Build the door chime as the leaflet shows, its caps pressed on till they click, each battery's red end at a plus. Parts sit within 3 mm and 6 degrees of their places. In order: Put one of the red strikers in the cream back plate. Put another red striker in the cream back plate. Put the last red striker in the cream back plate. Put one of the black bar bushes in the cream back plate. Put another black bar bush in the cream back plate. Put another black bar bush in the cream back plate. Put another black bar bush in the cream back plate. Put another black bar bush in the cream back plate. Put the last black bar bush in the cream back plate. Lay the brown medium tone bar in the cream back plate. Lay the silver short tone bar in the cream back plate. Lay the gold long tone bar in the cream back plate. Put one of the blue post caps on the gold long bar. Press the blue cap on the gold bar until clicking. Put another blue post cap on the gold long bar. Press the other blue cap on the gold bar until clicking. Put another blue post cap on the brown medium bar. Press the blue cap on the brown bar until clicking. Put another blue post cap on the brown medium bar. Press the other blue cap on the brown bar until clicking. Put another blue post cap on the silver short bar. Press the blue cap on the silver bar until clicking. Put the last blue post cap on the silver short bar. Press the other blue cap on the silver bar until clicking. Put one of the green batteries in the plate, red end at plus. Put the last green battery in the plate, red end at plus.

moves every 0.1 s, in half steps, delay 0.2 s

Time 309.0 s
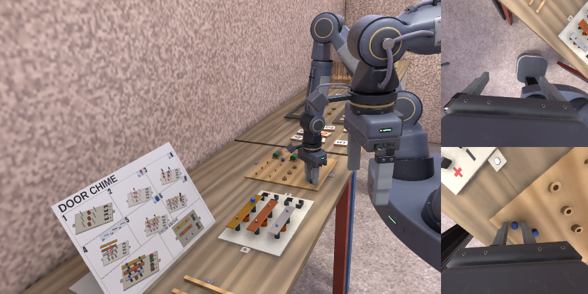C522 R571663542500600500459500591029e585527546 L554577381500600500501500600110e632508375

hold
R503500499
R503500499
hold
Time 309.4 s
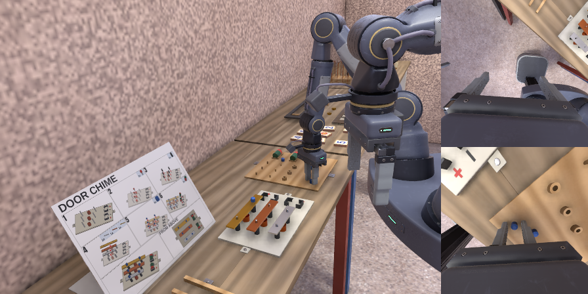C522 R571663542500600500459500591024e585527546 L554577381500600500501500600110e632508375

hold
R502486501
R502464501
R503442499
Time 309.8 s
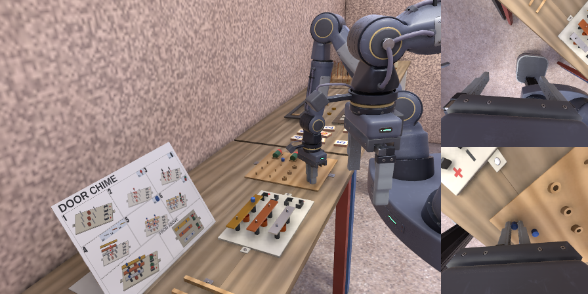C522 R571662542500600500459500591014e586526546 L554577381500600500501500600110e632508375

R503420499
R489420489
R467442468
R442464450
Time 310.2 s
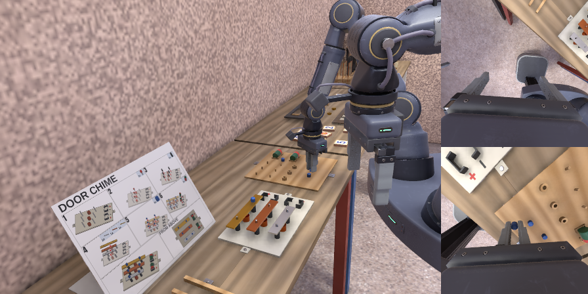C522 R571648541499600500459500591014e600519546 L554577381500600500501500600110e632508375

R426482435
R420492428
R419496428e437522484
R417498425
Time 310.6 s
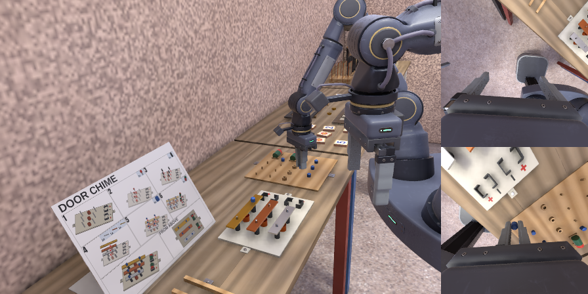C522 R555642528500600500459500591014e596518541 L554577381500600500501500600110e631508375

R417500425
R420498428
R420498428
R419500428
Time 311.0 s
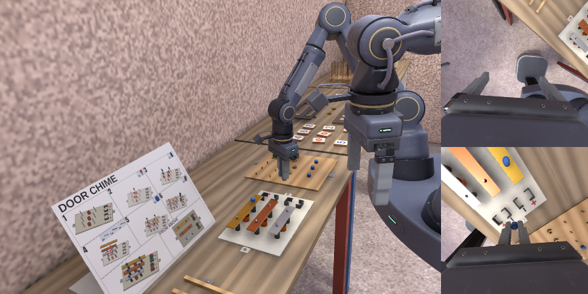C522 R539641513500600500459500591014e585522537 L554577381500600500501500600110e632508375

R417500427
R419498426
R420500428
R420504428
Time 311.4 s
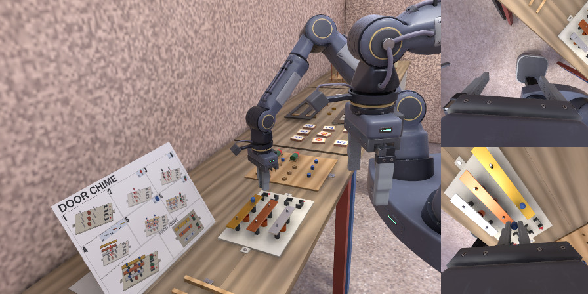C522 R518641495500600500459500591014e569531525 L554577381500600500501500600110e632508375

R422510431
R434518442
R460528465
R482524485 L504498501
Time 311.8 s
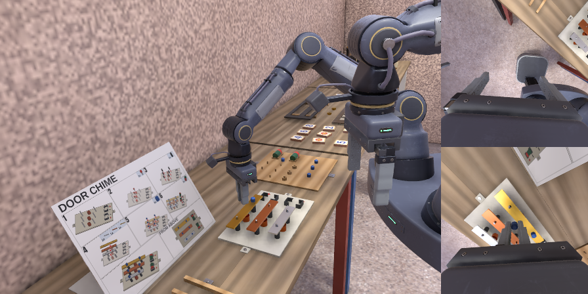C522 R501644480501600500459500591014e557543514 L554577381500600500501500600110e632508375

R495510496
hold
hold
hold
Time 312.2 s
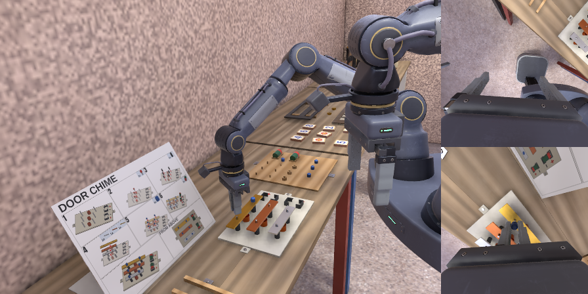C522 R499647477500600500459500591014e555546512 L554577381500600500501500600110e632508375

R501510503
R501518503
R502518501
R502516501
R502514501
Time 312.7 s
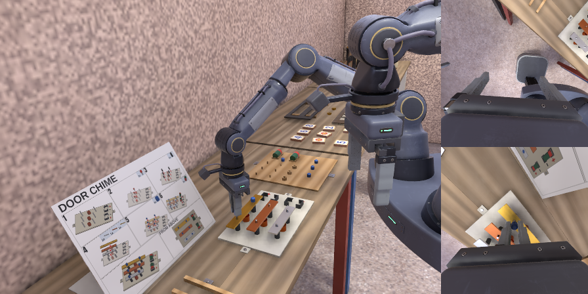C522 R499649478500600500459500591014e555547511 L554577381500600500501500600110e632508375

R502514501
hold
hold
hold
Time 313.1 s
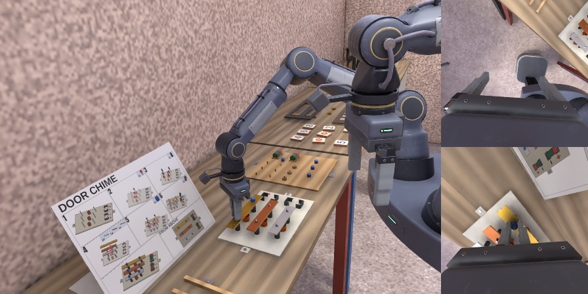C522 R499653478500600500459500591014e554549511 L554577381500600500501500600110e632508375

R502500501500500500510
R502500501500500500507
hold
hold
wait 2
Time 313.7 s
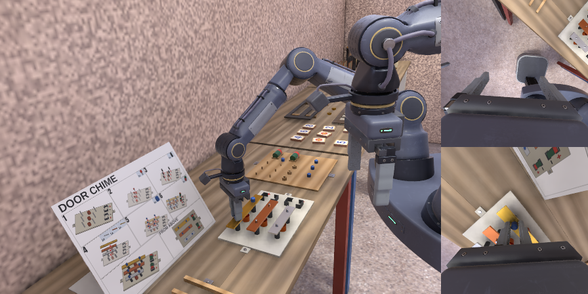C522 R499653478500600500459500591024e553549511 L554577381500600500501500600110e632508375

R504492501
R504482501
R502478501
R502482501
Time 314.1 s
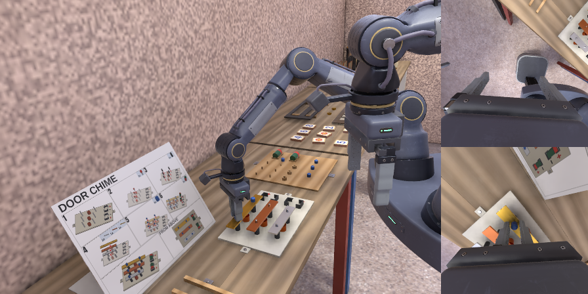C522 R499652478500600500459500591021e554548511 L554577381500600500501500600110e632508375

R502490501
hold
R502498501
R502498501500500500479
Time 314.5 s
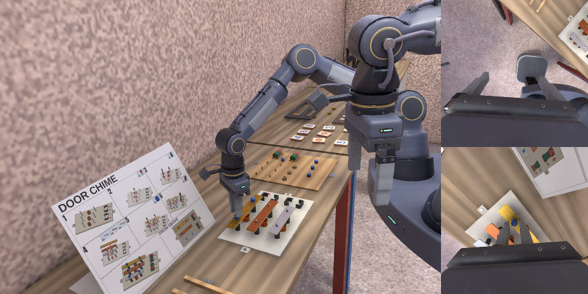C522 R499649478500600500459500591021e555547511 L554577381500600500501500600110e632508375

hold
hold
hold
hold
hold
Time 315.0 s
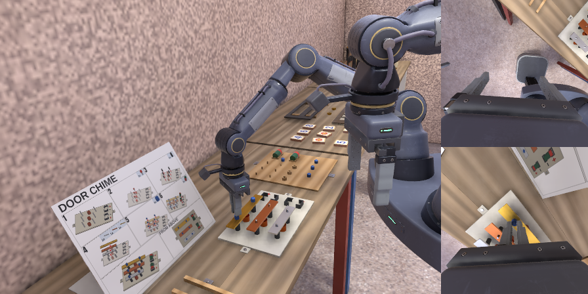C522 R499649478500600500459500591003e555547511 L554577381500600500501500600110e632508375

hold
R502504501
R502510501
R501512503
R501516503
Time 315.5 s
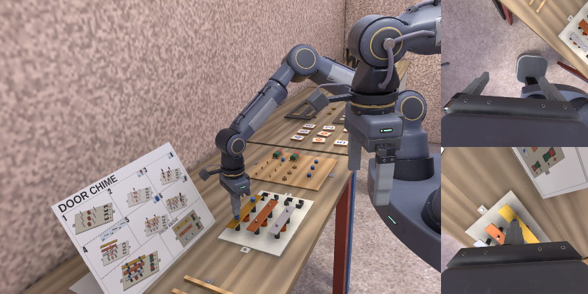C522 R499650477500600500459500591000e554547511 L554577381500600500501500600110e632508375

R503522503
R501524503
R501526503
hold
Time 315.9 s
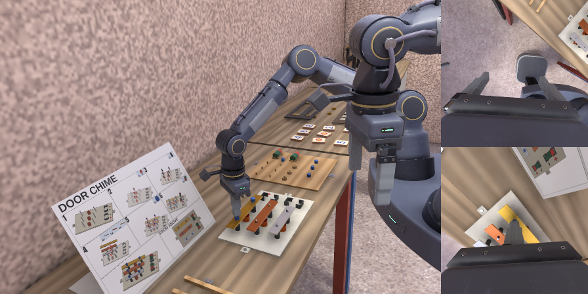C522 R499650477500600500459500591000e554548511 L554577381500600500501500600110e632508375

hold
R503506503
R506486507500500500529e506490513
R521470523
R543460544
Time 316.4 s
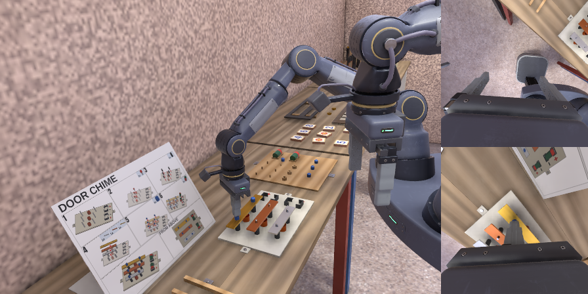C522 R499650477500600500459500591000e554548511 L554577380500600500501500600110e632508375

R563470563
R572484573
R578494582
R576498581
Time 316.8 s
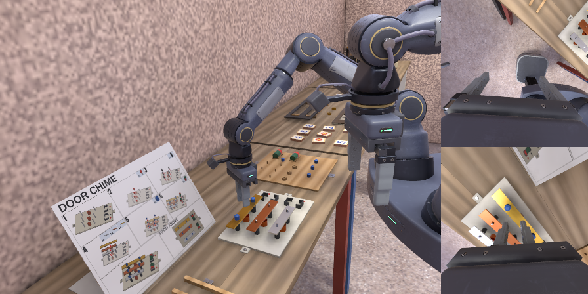C522 R507644486499600500459500591029e561539519 L554577381500600500501500600110e632508375

R577498579
R579498580
R577498579
R580500582
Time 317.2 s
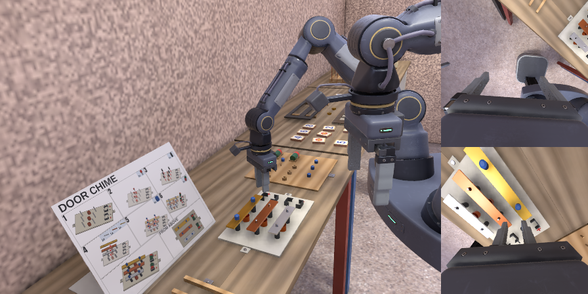C522 R524643504499600500459500591029e573529531 L554577381500600500501500600110e632508375

R579500580
R577500579
R579498580
R577498579
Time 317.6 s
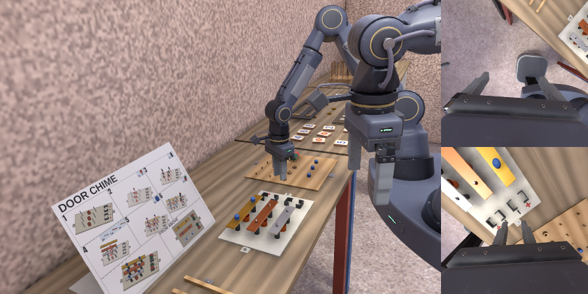C522 R540643521499600500459500591029e585523539 L554577381500600500501500600110e632508375

R576502581
R575506578
R574514574
R569526570
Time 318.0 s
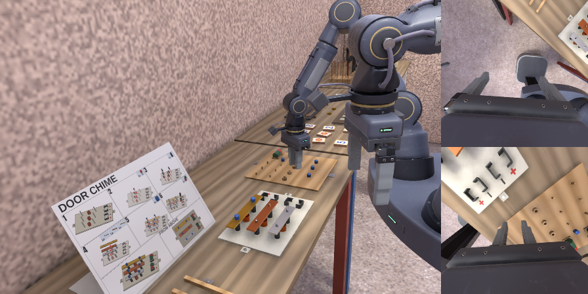C522 R557644539499600500459500591029e599519546 L554577381500600500501500600110e632508375

R547538546
R522540521
R508524507
R502506501
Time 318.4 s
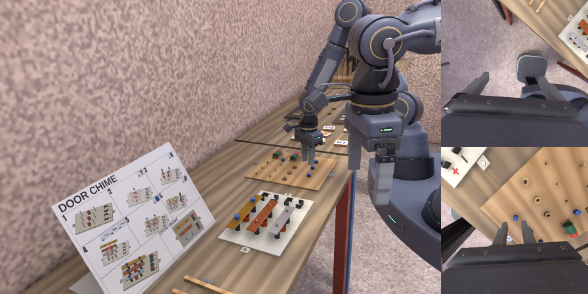C522 R571649553499600500459500591029e605520551 L554577381500600500501500600110e631508375

hold
hold
hold
hold
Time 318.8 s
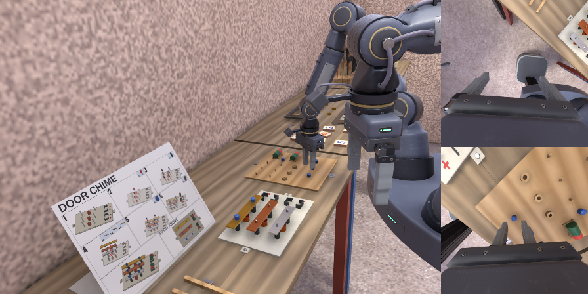C522 R572653554500600500459500591029e602522552 L554577381500600500501500600110e631508375

R503510499
R501522498
R500532500
R500540500
R503536499
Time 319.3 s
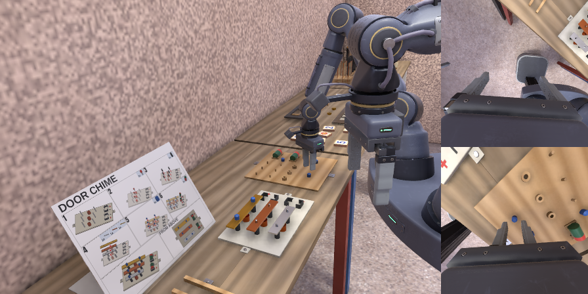C522 R572656554500600500459500591029e598525553 L554577381500600500501500600110e632508375

R503524499
R503510499
hold
hold
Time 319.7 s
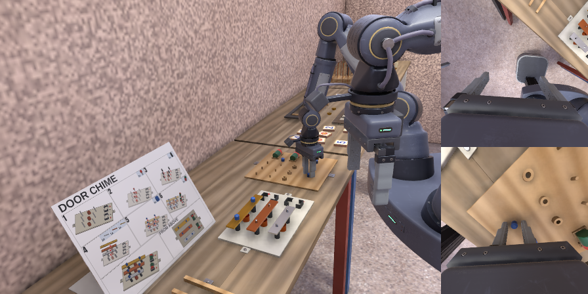C522 R572663554500600500459500591029e593528555 L554577381500600500501500600110e632508375

R500498500500500500471
hold
hold
R503500499
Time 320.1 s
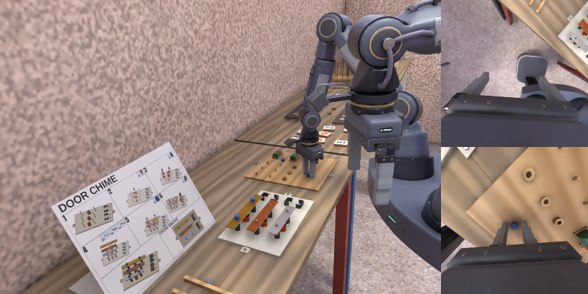C522 R572663554500600500459500591029e592529555 L554577381500600500501500600110e632508375

hold
hold
hold
hold
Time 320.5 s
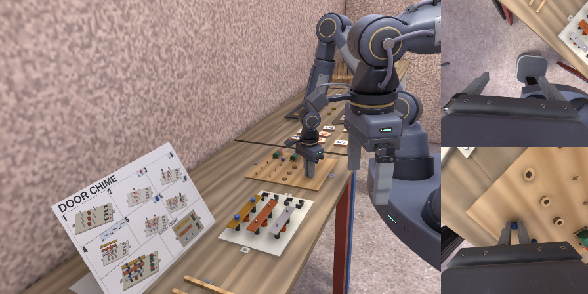C522 R572663554500600500459500591014e592529555 L554577381500600500501500600110e631508375

R502494501
R502476501
R501452498
R497426490
R487414478
R467426453
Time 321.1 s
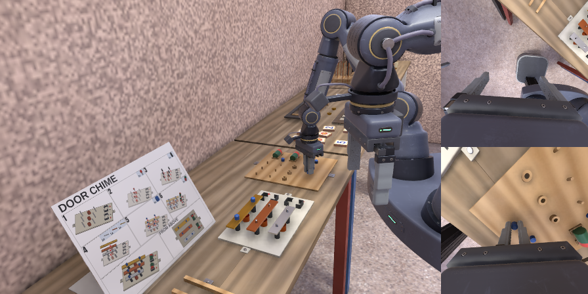C522 R571658554500600500459500591014e597525554 L554577381500600500501500600110e632508375

R448450429e504484474
R438474416
R436490411
R434498410
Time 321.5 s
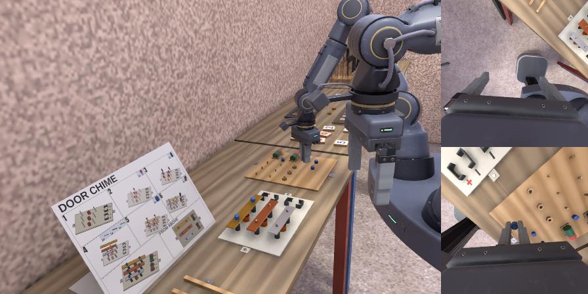C522 R565643545500600500459500591014e605517547 L554577381500600500501500600110e632508375

R435500408
R436498411
R438498412
R438500412
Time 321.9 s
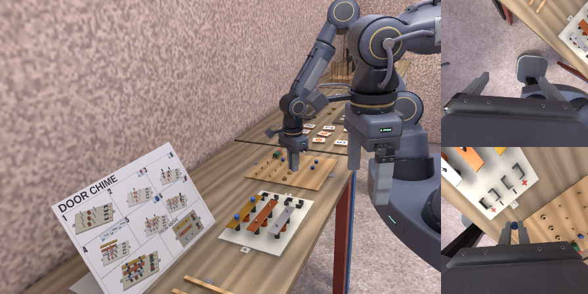C522 R550641525500600500459500591014e593520541 L554577381500600500501500600110e632508375

R437502413
R435508413
R441514419
R460524442
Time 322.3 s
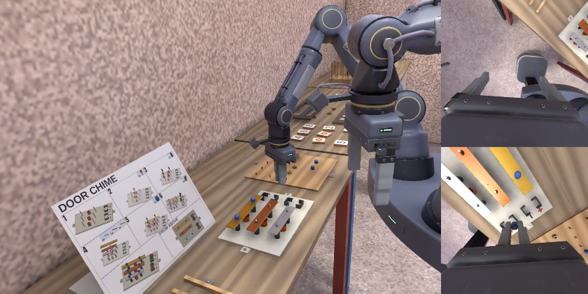C522 R535642505500600500459500591014e579524533 L554577381500600500501500600110e632508375

R480528469
R491518490
hold
hold
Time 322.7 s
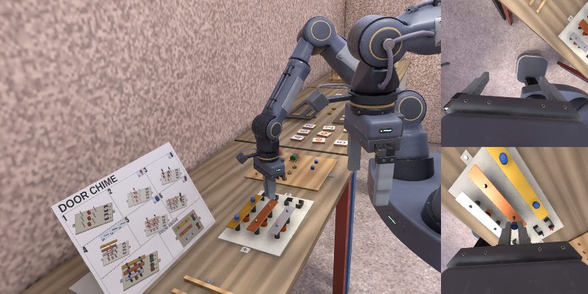C522 R526647492500600500459500591014e569531524 L554577381500600500501500600110e632508375

R504498501
R504500501
R502508501
R502516501
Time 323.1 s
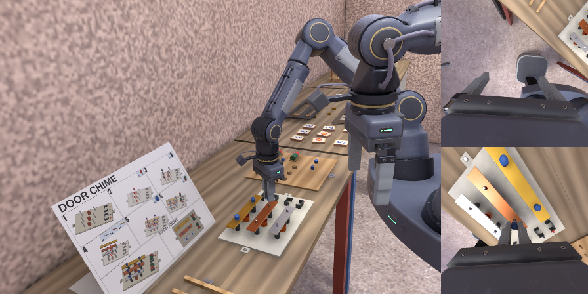C522 R525647492500600500459500591014e568531524 L554577381500600500501500600110e632508375

R502518501
R502516501
R503514499
R502510501
